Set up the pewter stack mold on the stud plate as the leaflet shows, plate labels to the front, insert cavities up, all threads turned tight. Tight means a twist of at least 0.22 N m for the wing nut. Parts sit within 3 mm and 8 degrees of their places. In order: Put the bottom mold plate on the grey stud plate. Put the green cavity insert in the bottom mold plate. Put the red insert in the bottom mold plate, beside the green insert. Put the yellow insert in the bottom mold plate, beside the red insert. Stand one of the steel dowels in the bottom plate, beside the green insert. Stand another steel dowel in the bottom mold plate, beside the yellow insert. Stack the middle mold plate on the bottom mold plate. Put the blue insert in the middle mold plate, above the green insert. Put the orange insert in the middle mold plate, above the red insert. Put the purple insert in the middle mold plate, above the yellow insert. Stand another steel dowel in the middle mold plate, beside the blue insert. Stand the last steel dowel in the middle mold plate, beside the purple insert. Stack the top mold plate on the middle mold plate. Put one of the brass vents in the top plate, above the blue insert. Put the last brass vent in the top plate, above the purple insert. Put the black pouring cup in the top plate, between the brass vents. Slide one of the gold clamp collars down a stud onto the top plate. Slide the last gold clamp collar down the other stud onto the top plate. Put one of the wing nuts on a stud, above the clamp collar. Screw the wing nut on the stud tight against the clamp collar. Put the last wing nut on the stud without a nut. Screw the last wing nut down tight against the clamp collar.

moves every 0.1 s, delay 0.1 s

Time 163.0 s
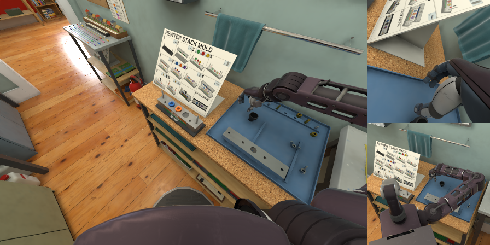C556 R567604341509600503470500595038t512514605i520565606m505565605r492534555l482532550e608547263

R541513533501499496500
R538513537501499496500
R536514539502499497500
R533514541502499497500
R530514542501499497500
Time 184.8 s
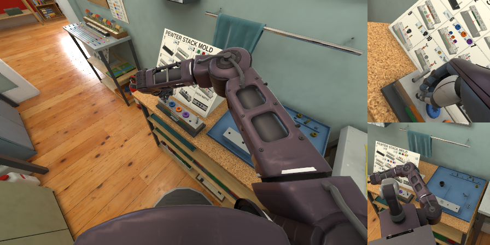C556 R473610357502600504540496591001t513533605i520547606m505548605r491535549l482535544e524546310

R500502499
R499502499
R499502499
R499502499
R500502499
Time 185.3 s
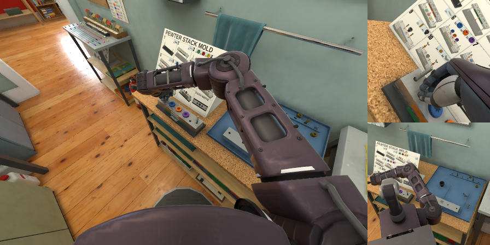C556 R473612357502600504540496591001t513533605i520547606m505548605r491535549l482535544e524547310

R500503498
R500503499m500496498
hold
hold
hold
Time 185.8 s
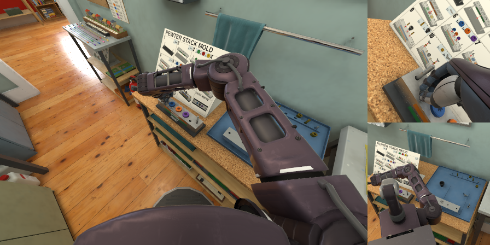C556 R473613357502600504540496591001t513533605i520547606m505548605r491535549l482535544e524548310

Rt500504499i499498499m500498499
Rt500499500i500499500m500500501
Rt500498500i500502500m500502500
Rt500496500i500504500m500504500
Rt500494500i500507500m500507500r500500502l500500501
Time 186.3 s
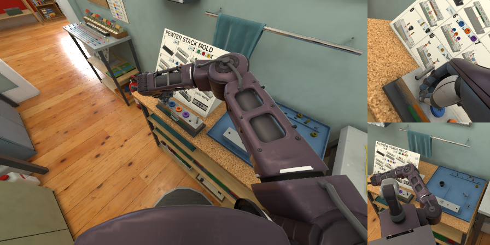C556 R473613357502600504540496591004t512531605i520547606m505548605r491535549l482535544e524548310

Ri500506500m500506500r500499504l500498502
Ri500503500m500501500r500500503l501498503
Rr500501503l500499502
Ri500499500r500500502l500500502
hold
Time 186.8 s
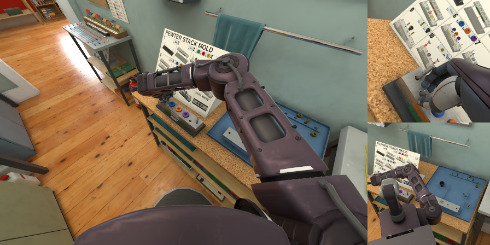C556 R473613357502600504540496591015t512526605i520554606m505553605r491535553l482533547e524548310

Rr500500501l501500501
Rr500500501l501500501
Rl500500501
R499498498l500500501
R499489498r500499501l500500502
R500477499t500499500i500501500m501502501e502484499
R505465500500501500500e506471497
R511458502m500501500e508462495
